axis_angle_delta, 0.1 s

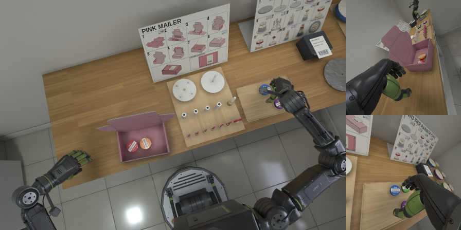R 493 -452 139, 1 0 -100, 78 -62 0, 72, tips 15 3 125, 21 91 126, 4 90 126, -12 91 121, -28 92 108. L 427 423 164, 13 -22 -97, -47 84 -26, 44, tips 15 -17 125, 21 -77 125, 4 -77 125, -12 -77 122, -28 -79 109. Base. Camera 324 67 1050, 22 -6 -97, -30 -95 0

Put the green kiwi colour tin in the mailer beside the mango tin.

right position: 1.7 -4.3 -2.4; rotation: -0.04 -0.11 -0.99 4.0; gripper: 7.3; thumb: 0.0 0.0 0.0; index: 0.0 0.0 0.0; middle: 0.0 -0.1 0.0; ring: 0.0 0.0 0.0; little: 0.0 0.0 0.0
left position: 0.0 0.0 0.0; gripper: 4.5; thumb: 0.0 0.0 0.0; index: 0.0 0.0 0.0; middle: 0.0 0.1 0.0; ring: 0.0 0.0 0.0; little: 0.0 0.0 0.0
base: 0.0 0.0 0.0
